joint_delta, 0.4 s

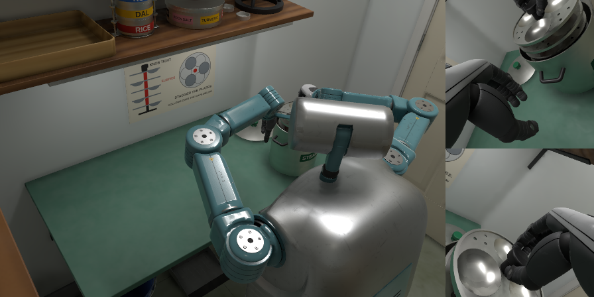R joints 114 80 -96 131 37 -85 83, 519 -409 269, 35 -20 -92, 79 -47 40, 23, tips 13 28 123, 19 66 125, 3 66 126. L joints 109 -12 -87 72 72 -67 47, 487 -208 241, 0 0 -100, -73 68 0, 34, tips 15 -22 124, 21 -71 126, 4 -71 125. Torso joints 249. Base. Camera -269 620 1042, 60 -51 -62, -61 -79 6

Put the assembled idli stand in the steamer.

R441499416505387546591485t503534485i500475490m502485494 L500501500503500500502501t500501501i500500500m499500501 B500500500
